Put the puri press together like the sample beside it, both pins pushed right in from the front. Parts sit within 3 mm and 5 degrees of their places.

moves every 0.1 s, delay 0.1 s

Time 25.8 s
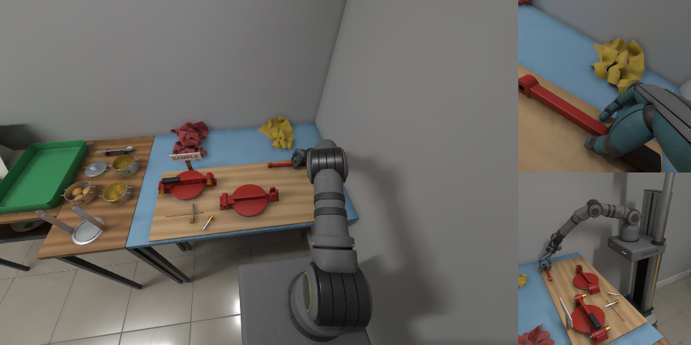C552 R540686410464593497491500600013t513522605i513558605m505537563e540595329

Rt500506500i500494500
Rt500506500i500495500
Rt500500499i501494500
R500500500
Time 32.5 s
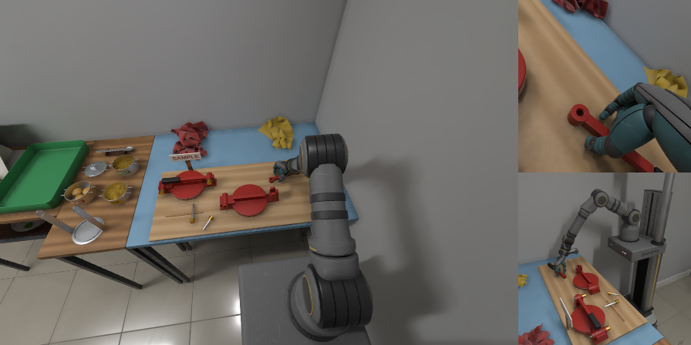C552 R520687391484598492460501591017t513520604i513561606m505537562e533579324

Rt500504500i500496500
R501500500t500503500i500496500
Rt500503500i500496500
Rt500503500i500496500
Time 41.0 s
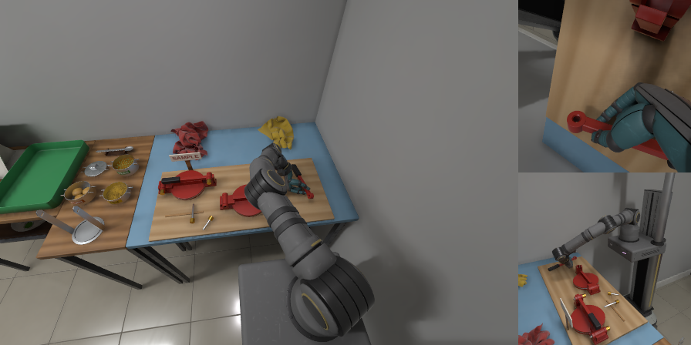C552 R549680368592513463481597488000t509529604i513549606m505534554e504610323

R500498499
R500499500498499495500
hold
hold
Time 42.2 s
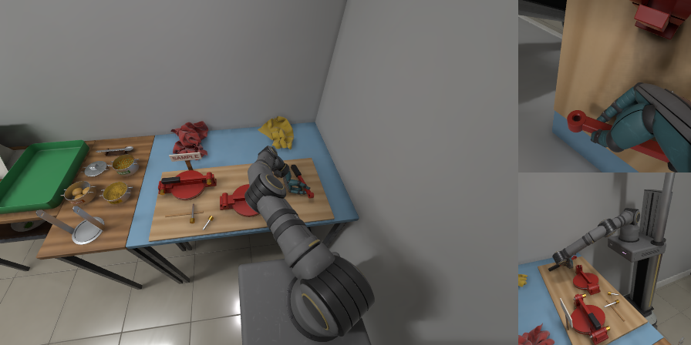C552 R549679368593503465490598484000t509529604i513549606m505534554e504615323

hold
R501498499498499496500t503514496i502486495
R501496499496498493500t501500500i500499500
R500496499496498492500t500499500i500501500
Rt499499500i500501500
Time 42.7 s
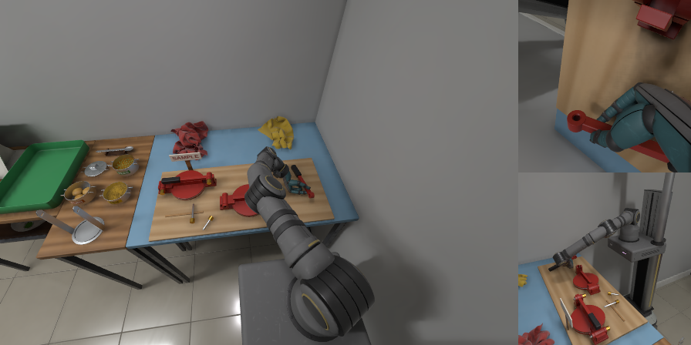C552 R549679368594498466496598481002t510528604i513552606m505534554e504617323

Rt499498499i500501499
Rt499497499i500501499
R501500500t501493500i500506499m500500502
Rt502494501i500506499m501501504
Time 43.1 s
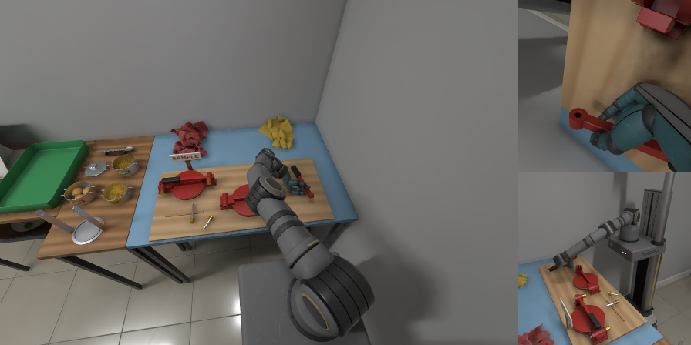C552 R549678367594495467498598480008t509525604i513556606m505534554e504618323

Rt503496501m501500505
Ri500501499m501501505
Rm500501504
Ri500497500m500502503
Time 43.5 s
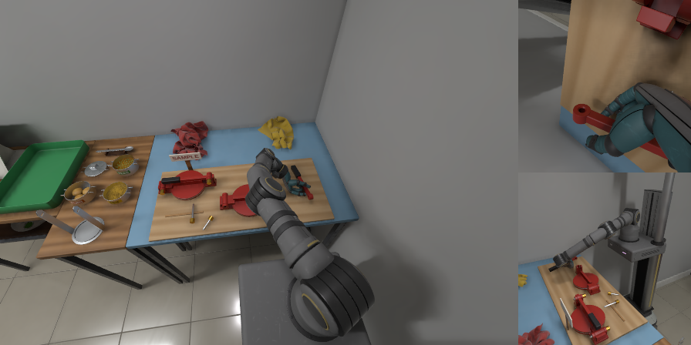C552 R549678367594495466498598480015t512521605i513562605m506535560e504618323

R500500500500500501500m500502502
R501502500500501507500i500496500m500501502
R501503501499502514500i500496500e503491503
R501504501499503519500i501495499
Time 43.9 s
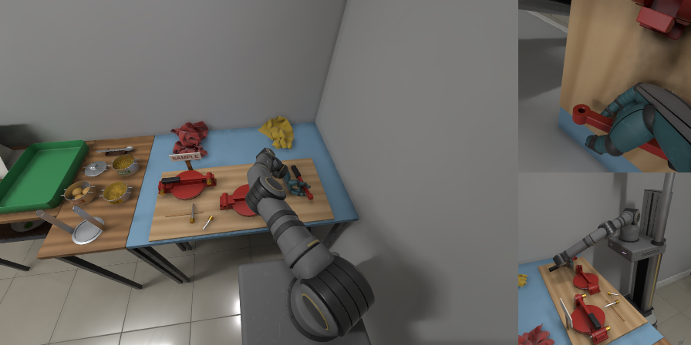C552 R549679367594500466493598480015t512521605i512560605m506536562e504617323

R501503501499503521500
R501503501499503522500
R502502500499503522500i500497500
R502502500499503523500i500497500
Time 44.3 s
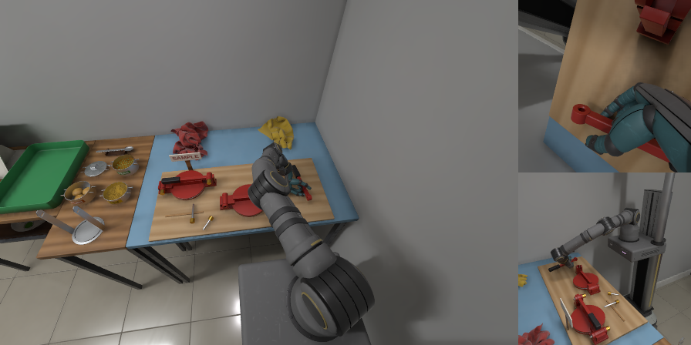C552 R549681368590521463470593479014t512521605i513558605m506536563e507611325

R502502500499503523500
R502503501499502523500
R502503501499502523500
R502503501499502522500i500498500
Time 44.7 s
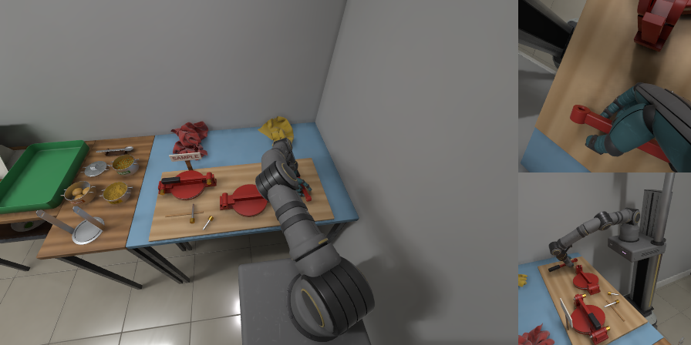C552 R549683368582541460448583479013t512521605i513557605m506536562e512606327

R502502500499502521500
R502502500499501516500m499501500
hold
Ri500499500
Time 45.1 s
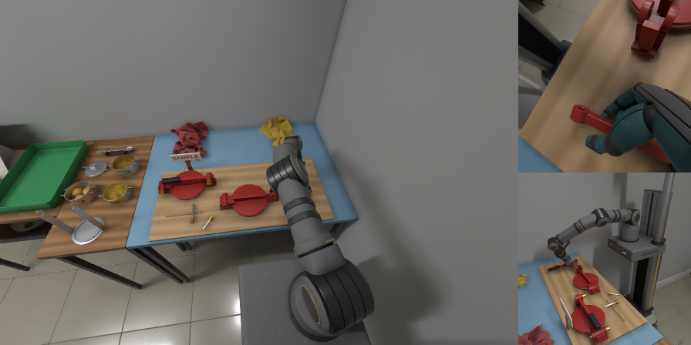C552 R549684368572556458433572480014t512521605i513557605m505537562e518603329

hold
R500499500
hold
Ri500498499
hold
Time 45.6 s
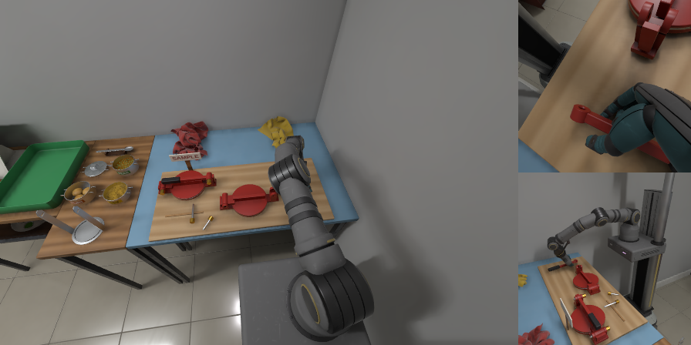C552 R549684368571556458432571479014t512521605i513557606m505537562e518603329

R501499498501500500500m501500500
R502499493502500499500i500499499
R502497488504500497500
R502496485506498494500
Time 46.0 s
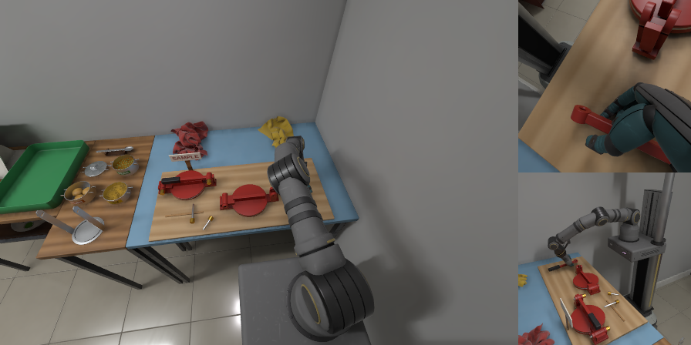C552 R549684366572556459433572481014t512521605i513557605m506537562e517601328

R501495484508496492500i500499500
R500495485508495491500
R500495485508494491500
R500496485508494491500
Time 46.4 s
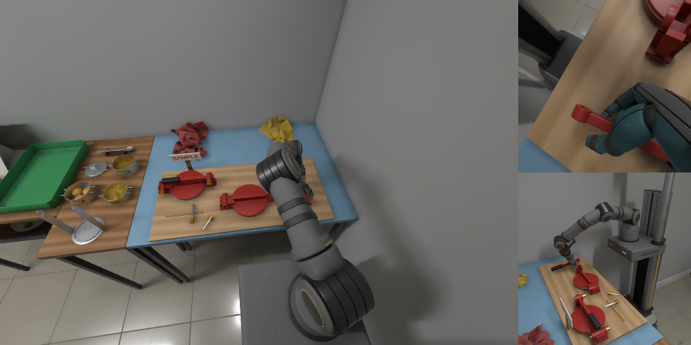C552 R550683362578553467440579484014t512521605i512558605m506537562e509593324

R501497485508493492500i500498500
R501497484508492492500e475486481
R501498484508491494500e476487480
R501499483508491495500e479485480
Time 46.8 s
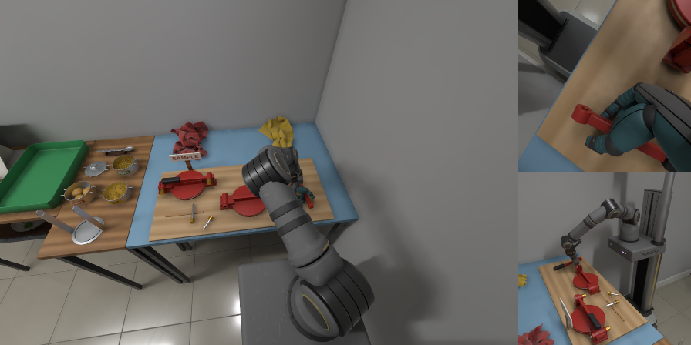C552 R550682358584549477448584487014t512521605i512558605m506537562e504589319

R502499482507490497500i501498500e484483481
R503499481507489499500e489480481
R504499480507489501500
R504499479507489502500
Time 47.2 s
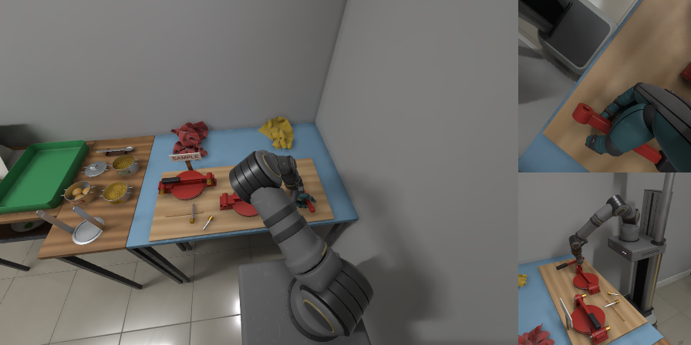C552 R551682352588547492452587488014t512521605i513558605m506537562e497583312

R504499478507489502500
R504499478507489502500
R504499477507488501500
R504499475507488501500
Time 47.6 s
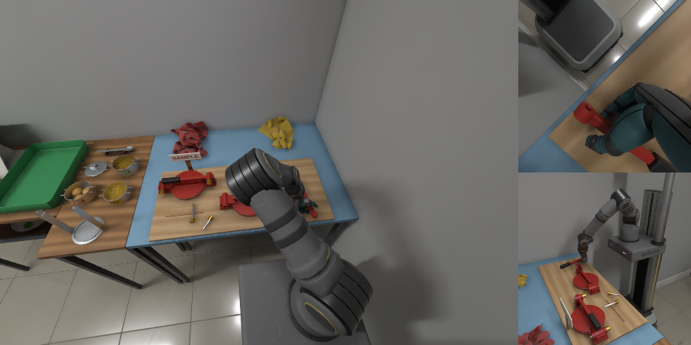C552 R552681347587549504451587489014t512521605i513558605m506537562e497577308

R504499474507489501500
R505500472507489502500
R505500474506491502500
R505500477505493501500
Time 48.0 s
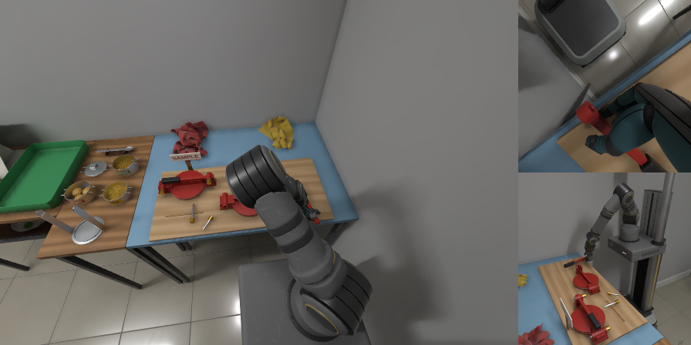C552 R553681339585549519452587490014t512521605i513558605m506537562e499570304

R503501482503495501500i500497500
R502503487
R502506492501498500500
R501509496
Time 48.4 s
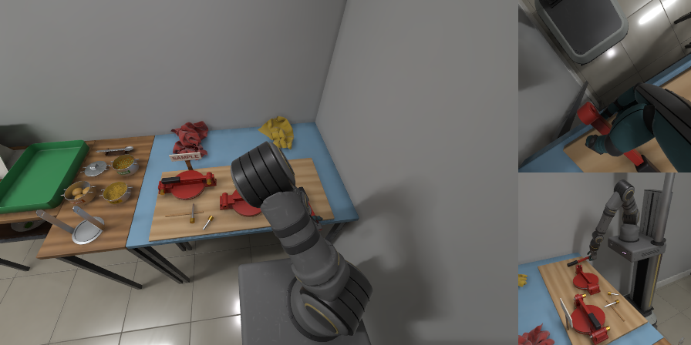C552 R554682334583549525451587491014t512521605i513557606m506537562e501566302

R501512498
R501513500
R501511500i499499499
R501507501
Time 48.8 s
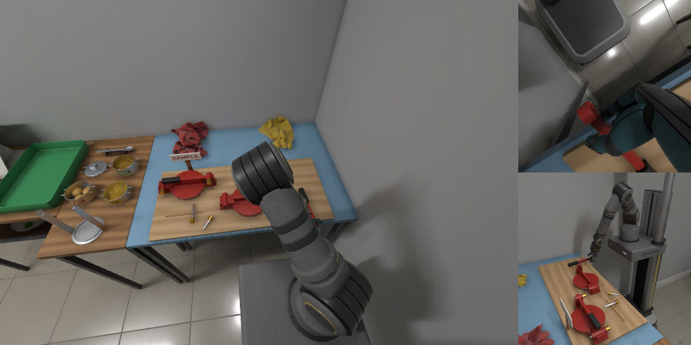C552 R554686333583549526452587491014t512521605i513557606m506537562e501569305

R500503500500500501500
Ri500499499
hold
hold
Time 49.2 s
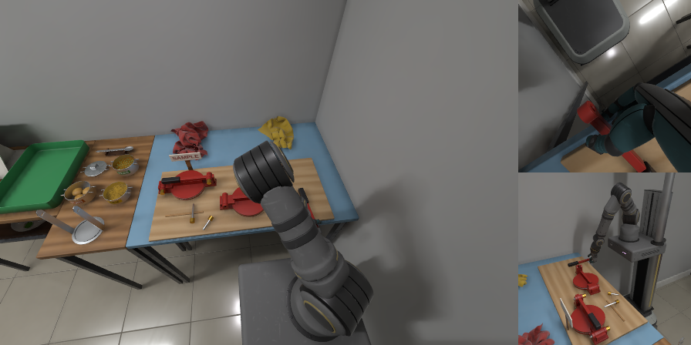C552 R554687333583549526451587491014t512521605i512556605m506537562e502570306

Ri500501500
Rt500494500i500507501
R501501501i500508501
R500502501
Ri500502500
